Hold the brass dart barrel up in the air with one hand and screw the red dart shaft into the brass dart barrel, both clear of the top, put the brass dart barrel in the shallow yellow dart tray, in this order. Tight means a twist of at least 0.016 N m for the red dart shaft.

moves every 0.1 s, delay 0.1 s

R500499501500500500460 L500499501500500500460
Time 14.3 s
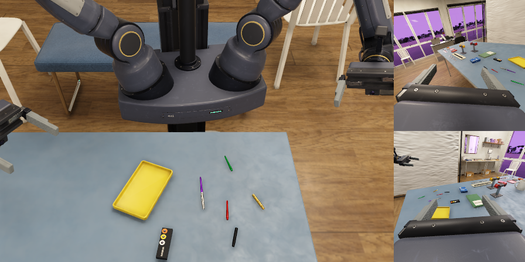C546 R421632362589518457459487410110e396574443 L591632393456507410415530544110e586564480

R500499501500500500460 L498502497502500501460
R500499501500500500460 L494506489504499503460
L488513477509498505460
R500499501500500500460 L481520466514498507460
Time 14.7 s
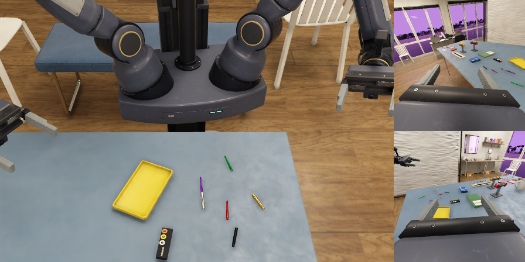C546 R421632362589518457459487410097e396574443 L589634390457510410414525544086e586565480

R500499501500500500460 L476525460517497509460
R500499501500500500460 L471527458520496509460
R500500501500500500460 L466528460521496507472
R500500502499500500469 L463528465520496504500
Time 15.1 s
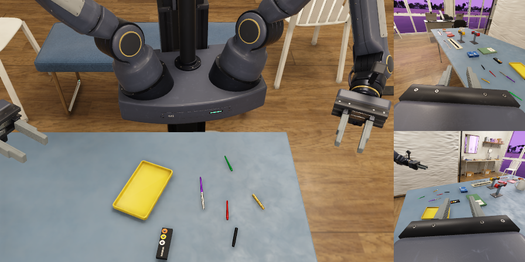C546 R421632362589518457459487410047e396574443 L579644374458526413411505545035e589567471

L459528469520495502500
R500499501500500500500 L455528474521494500500
L452526481520494498500
L449524486518493496500
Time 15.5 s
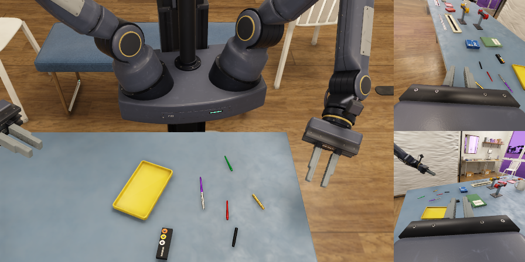C546 R421632362589518457459487410016e396574443 L559658358463553423407487536022e588570459

L453521492515493495500
L462516499512494495500
L467512501510495494500
L467511502509495494500
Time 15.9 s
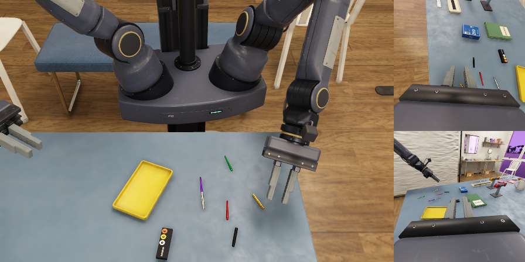C546 R421632362589518457459487410016e396574443 L540667355474570434404487524022e576569446

L464512505509494493500
L459513508510492491500
L461516507510492491500
L469520505509493493500
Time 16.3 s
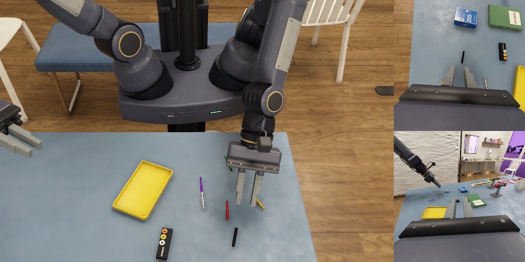C546 R421632362589518457459487410016e396574443 L523673357489582443401495512022e553567440

L481520502507494496500
L492515500505497498500
L498508500
hold
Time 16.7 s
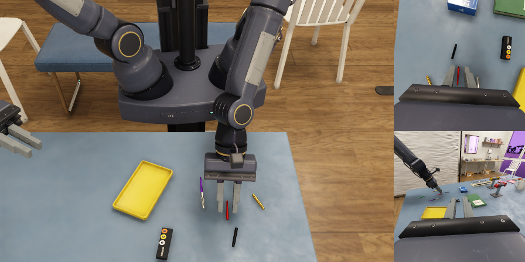C546 R421632362589518457459487410016e396574443 L516680357498587451400500505022e543571433

hold
L501499501
L501500500500499500500
hold
R501498501 L501499501
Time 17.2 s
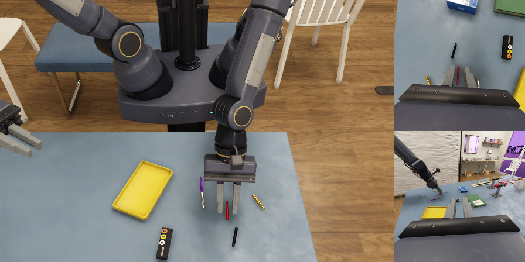C546 R421632362589518457459487410016e396574443 L516681357498587451400500505022e542571432

R502498502
R502498502
hold
hold
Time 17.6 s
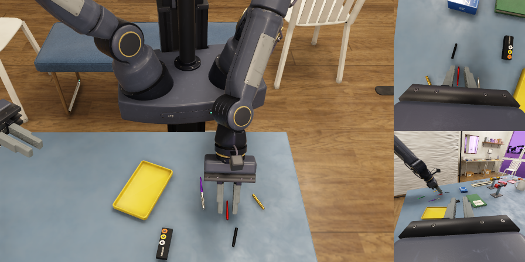C546 R421632362589518457459487410016e396574443 L517681357498587451400500505022e542571432

hold
L501501500
L501503499
L502504498500499501500
L502503498
L501503500
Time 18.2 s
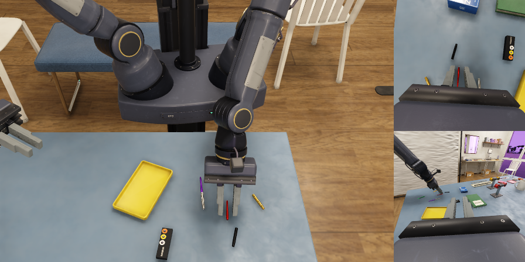C546 R421632362589518457459487410016e396574443 L517682356498587451400500504022e542572431

L500503501
L500503501
L501503501
L501503501
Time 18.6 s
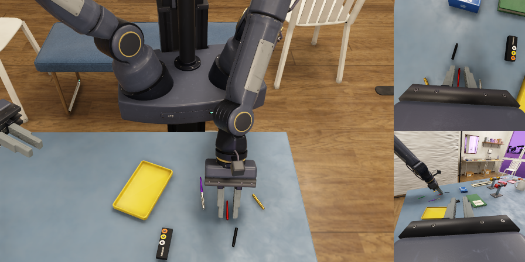C546 R421632362589518457459487410016e396574443 L517684356498587451400500504022e541573430

L501504501
L500504501
L500503501
L501499501
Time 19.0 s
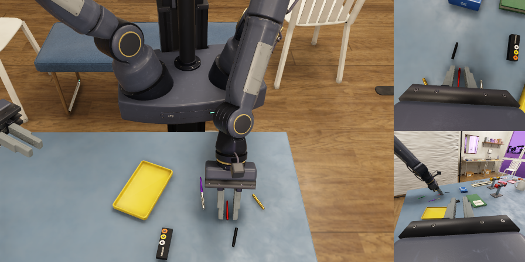C546 R421632362589518457459487410016e396574443 L517685356498587451400500504022e540573430

hold
hold
hold
hold
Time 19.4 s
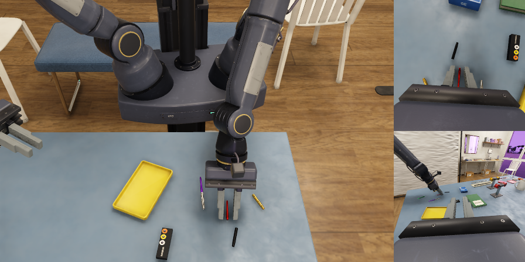C546 R421632362589518457459487410016e396574443 L517685356498587451400500504022e540573430

hold
L500499501500500500478
hold
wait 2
L501500501
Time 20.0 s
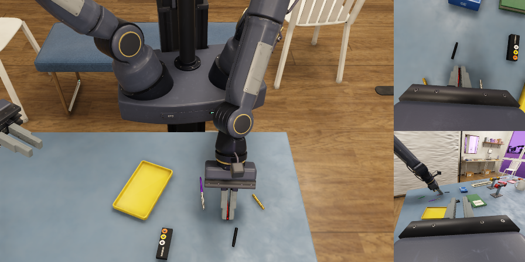C546 R421632362589518457459487410016e396574443 L517685356498587451400500504005e540573430

hold
L501498501500499500500
L500493501500498501500
L499484501500496503500
L499474501500492506500
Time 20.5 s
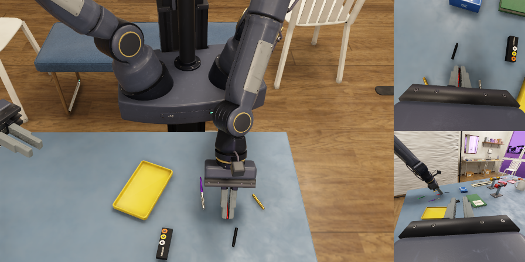C546 R421632362589518457459487410016e396574443 L517683356498587451400499502004e541573430

R505499502501500500500 L497469501500487510500
R513500502505501498500 L496469501499482514500
R526501502511503496500 L495473501498479516500
R542502503517504495500 L494477501499478516500
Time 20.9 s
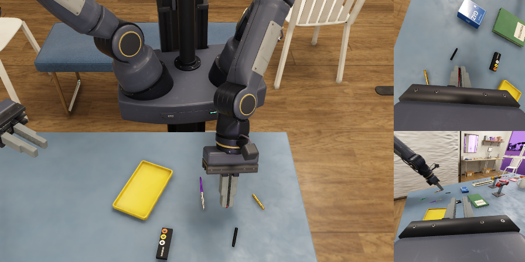C546 R425632362589518457458493410016e397573444 L515671356494586450404482480004e547568436

R554503504522505494500 L494479500499478516500
R560503504524507494500 L494479500500479517500
R562504503525508494500 L494480500501479518500
R562504503526509495500 L495480500502479518500
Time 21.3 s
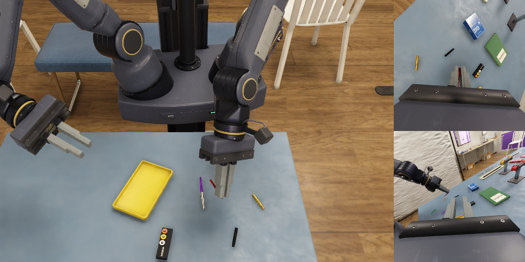C546 R448634363587524456451526417016e404568446 L512662356490584447423459451004e547565442

R562504503526510496500 L494480500503479518500e513498505
R561504502525510497500 L494479500504480518500e517500502
R561504500524511498500 L495480499504480517500e516500502
R556505499521511499500 L495482499505481516500e513501501
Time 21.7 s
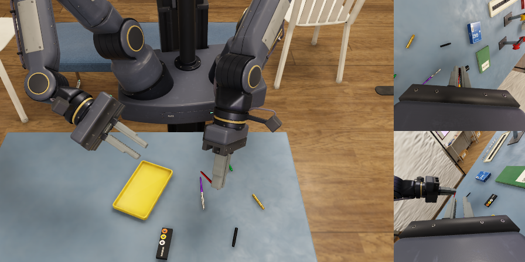C546 R475636364582536456443557441016e410564447 L510653355484583447456446429004e552563445

R552507497518510499500 L495483499505483514500e512502501
R541509492511507499500 L497488500503489510500e510502500
R533510489506504500500 L499492500502493506500e508501499
R524510490 L500496500501497503500e504501498
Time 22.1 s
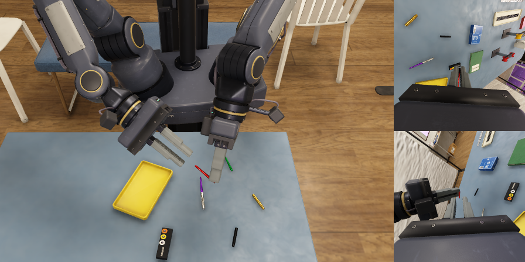C546 R496640361577546455438569464016e413565439 L508647355480583448483444419004e557564445

R516508492 L500499501500499501500e501501499
R510505495
R506502497
hold
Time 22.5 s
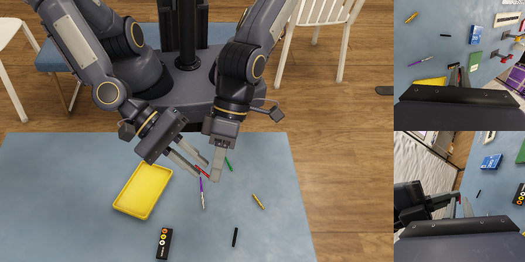C546 R502644358576546455437569465016e415569431 L508646354480583448485445418004e558564445

hold
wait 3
R499500501 L500499502
hold
hold
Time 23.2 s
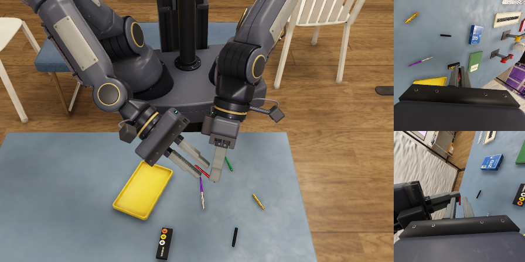C546 R503644357576546455437569464016e415569430 L508647355480583448485445418004e558564445

hold
R500499501500500500484
hold
hold
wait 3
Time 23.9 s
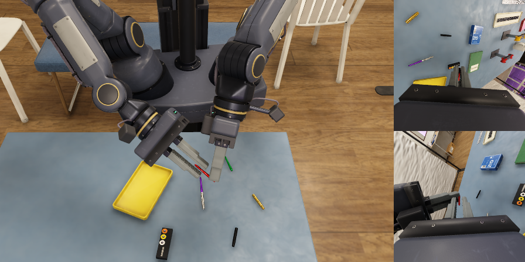C546 R502644357576546455437569465006e415569430 L508646355480583448485445418004e558564445

hold
hold
L500499501500500500517
hold
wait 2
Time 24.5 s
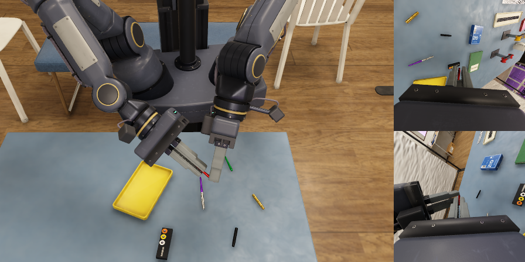C546 R502644357577546455437569465003e415569430 L508646355480583448485445418017e558564445

hold
hold
L503499501
L507498501
L514498502500501498500
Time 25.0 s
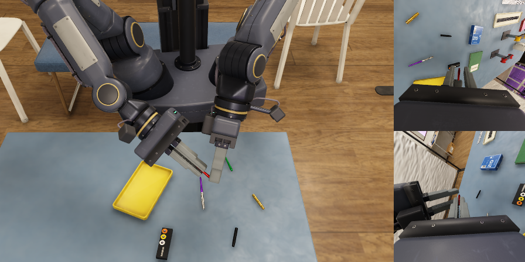C546 R502644357576546455437569465003e415569430 L508646355480583448485445418021e558564445

L522500504501504495500
R501500501493496504500 L526505507502507490500
R501500501477486513500 L527513511502511485500
R500499501464478521500 L526520513503514481500
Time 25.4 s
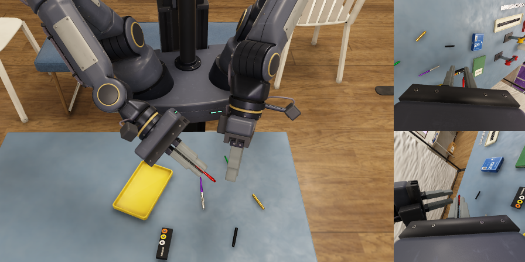C546 R503644357576546455436562455003e415570430 L518648357485586451473449419021e562564447

R500499501459475524500 L525523514504516479500
R500499501458475525500 L522525514504517479500
R500499501458475524500 L519527515503517479500
R500500501458475524500 L517529515503517479500
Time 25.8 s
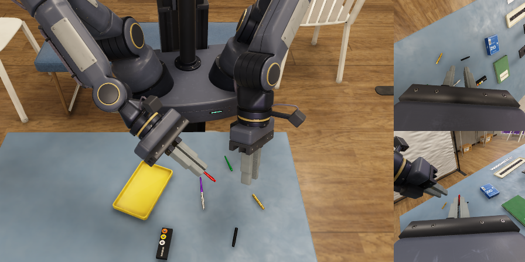C546 R502644357576546455450498413003e412571429 L528659363501590457440467427021e562565446

R500500501457474525500e486511494 L515531513503517479500
R501499501457474526500 L512532511503516481500
R500499501457475525500 L509532507502514484500
R500499501458475525500 L506529503501510488500
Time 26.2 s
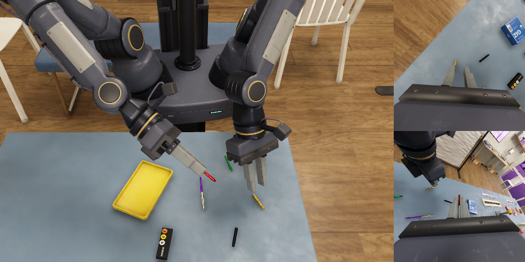C546 R503644357577546455498432427003e407575427 L534673368518589459417491445021e556566441

R500500501459475525500 L503520500500506493500
R501499501464478521500 L503512500500503497500
R501499502481488511500 L502504500
hold
